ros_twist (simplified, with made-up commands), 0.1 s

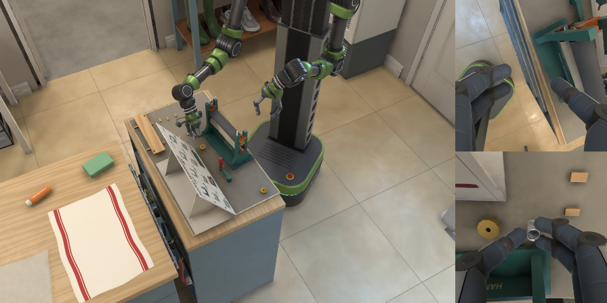R 599 -209 920, 0 0 -100, -41 -91 0, 8, tips 0 -14 145, 12 12 147, -12 11 146. L 473 92 1111, 27 -8 -96, 55 -81 22, 44, tips 0 31 146, 12 -30 147, -12 -30 146. Base. Camera 1703 660 2571, -52 -33 -79, -51 86 -2

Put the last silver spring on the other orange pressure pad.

right_twist: {linear: {x: 0.006, y: 0.140, z: 0.171}, angular: {x: 0.00, y: 0.00, z: 0.00}}
right_gripper: {position: 0.000}
right_thumb: {thumb_x: 0.000, thumb_y: 0.000, thumb_z: 0.000}
right_index: {index_x: 0.000, index_y: 0.000, index_z: 0.000}
right_middle: {middle_x: 0.000, middle_y: 0.000, middle_z: 0.000}
left_twist: {linear: {x: 0.000, y: 0.000, z: 0.000}, angular: {x: 0.00, y: 0.00, z: 0.00}}
left_gripper: {position: 0.044}
left_thumb: {thumb_x: 0.000, thumb_y: 0.000, thumb_z: 0.000}
left_index: {index_x: 0.000, index_y: 0.000, index_z: 0.000}
left_middle: {middle_x: 0.000, middle_y: 0.000, middle_z: 0.000}
cmd_vel: {linear: {x: 0.000, y: 0.000}, angular: {z: 0.00}}
